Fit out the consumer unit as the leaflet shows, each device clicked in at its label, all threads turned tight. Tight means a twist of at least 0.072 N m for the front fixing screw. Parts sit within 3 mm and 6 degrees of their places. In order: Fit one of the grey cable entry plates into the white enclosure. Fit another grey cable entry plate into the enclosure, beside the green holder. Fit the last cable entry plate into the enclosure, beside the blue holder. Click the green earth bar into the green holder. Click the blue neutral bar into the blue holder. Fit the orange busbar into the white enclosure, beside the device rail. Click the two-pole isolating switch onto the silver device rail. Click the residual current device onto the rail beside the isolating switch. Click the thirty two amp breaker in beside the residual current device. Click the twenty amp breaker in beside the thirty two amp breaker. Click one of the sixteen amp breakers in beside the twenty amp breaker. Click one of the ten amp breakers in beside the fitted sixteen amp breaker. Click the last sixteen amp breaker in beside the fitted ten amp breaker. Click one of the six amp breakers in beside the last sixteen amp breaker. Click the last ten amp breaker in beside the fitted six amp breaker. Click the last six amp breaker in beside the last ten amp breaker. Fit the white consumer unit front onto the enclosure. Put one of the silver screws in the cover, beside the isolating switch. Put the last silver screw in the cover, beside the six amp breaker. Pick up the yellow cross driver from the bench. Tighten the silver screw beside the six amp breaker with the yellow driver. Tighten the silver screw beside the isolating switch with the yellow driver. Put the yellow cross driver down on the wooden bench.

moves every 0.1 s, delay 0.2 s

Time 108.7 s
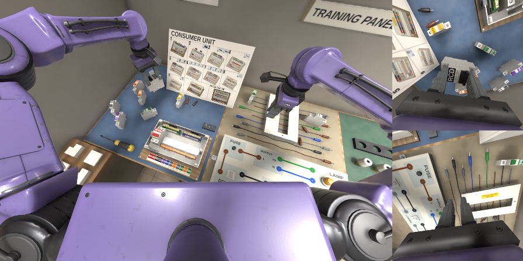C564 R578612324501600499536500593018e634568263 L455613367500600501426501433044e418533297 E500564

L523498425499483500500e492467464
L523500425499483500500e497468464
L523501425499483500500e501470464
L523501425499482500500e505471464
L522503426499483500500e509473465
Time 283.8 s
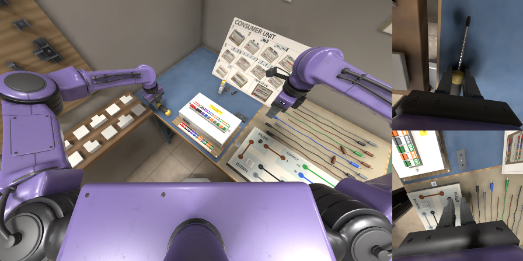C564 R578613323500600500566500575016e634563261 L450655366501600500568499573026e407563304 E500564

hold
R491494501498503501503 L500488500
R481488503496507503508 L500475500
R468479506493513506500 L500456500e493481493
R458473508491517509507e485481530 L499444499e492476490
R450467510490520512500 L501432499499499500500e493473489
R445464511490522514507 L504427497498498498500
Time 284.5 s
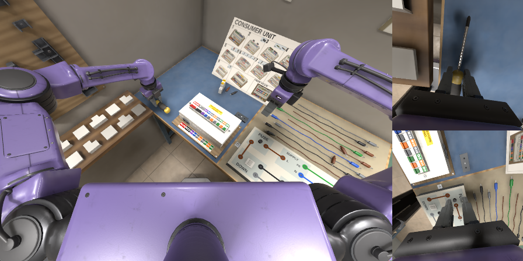C564 R570607325494600494574508566031e631558268 L450644366501600501568499573026e405558302 E500564

R443463513491523515500 L514428491495494495500
R442462513492523516506 L525434484492490491500
R441461514493523516500 L537448477488485486500
R441461514494523517507 L546461472486481481500
R441461515495523517500 L552472470486479478500
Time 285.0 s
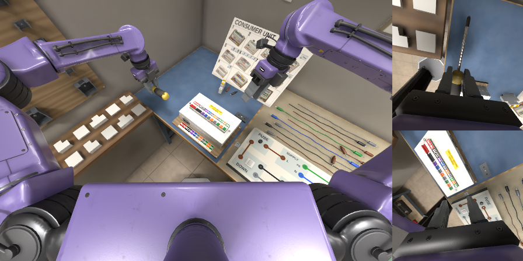C564 R547592330471595486587532538044e622549279 L456617362509599494561499579026e404546297 E500564

R443462516496523517505 L555477469486478476500e489502493
R447464515497521516500 L556479469488477475500e485506492
R454468513499519515500 L556479470489477474500
R464475510500515512500 L555479471491477474500
R475482507500511509500 L554478472493478473500
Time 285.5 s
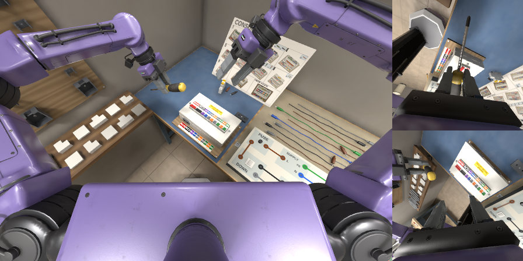C564 R524577336448585493585553508056e615543285 L478607349543589486533499594026e400546294 E500564

R486489505 L550480475495479475500
R494495503501503503500 L544481479497481478500
R498498501 L533486484498485483500
L524489489499490487500
L514494493499494492500
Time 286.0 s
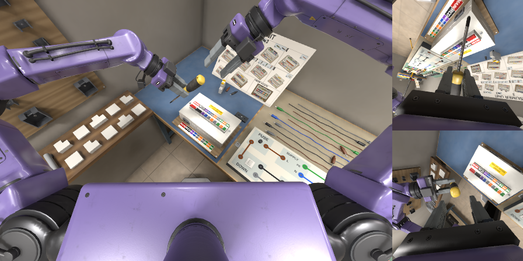C564 R517573338441580499580559500056e614542286 L498599340572569497505499600026e393548289 E500564

hold
hold
hold
hold
hold
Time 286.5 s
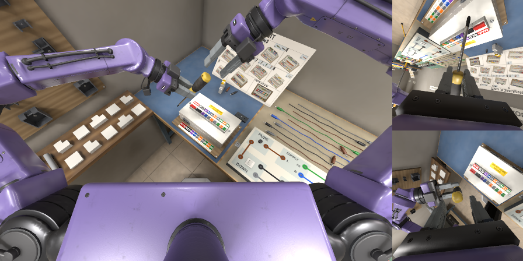C564 R517572338440580500580560500056e614542286 L501597338577564500500500600026e392548289 E500564

hold
R494508500499500500500e497505506
R487517500
R479527500
R474533500499500500500
R473536499
R474535499
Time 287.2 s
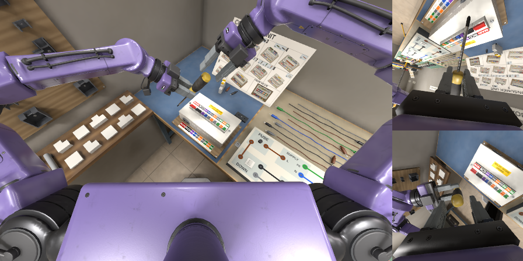C564 R512579338440580499580560500056e611544289 L501597338577564500500500600026e392548288 E500564

R479529499
R484521499
R491512499
hold
R499501499
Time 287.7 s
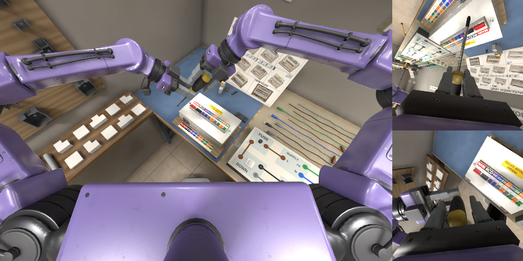C564 R503591338441580498580559499056e607546294 L501597338577564500500500600026e392548288 E500564

hold
R500500500500500500460
R500500500500500500460
R500500500500500500460
R500500500500500500469
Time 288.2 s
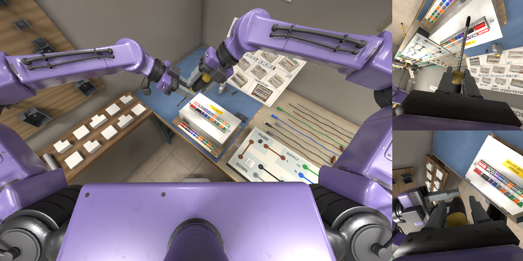C564 R503591338440580498580560500030e607546294 L501597338577564500500500600026e392548288 E500564

L500499500501500500530
hold
hold
hold
L498499500
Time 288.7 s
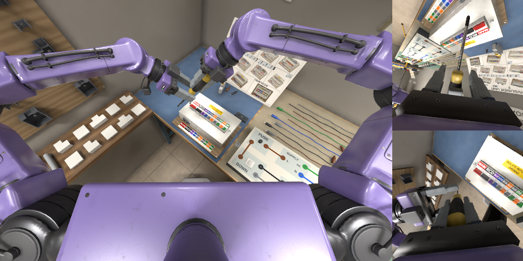C564 R503591338441580498580559499030e607546294 L501597338577564500501500600056e392548289 E500564

L491493500
L482485500
L471476500
L466471499
L468473499
L475479499
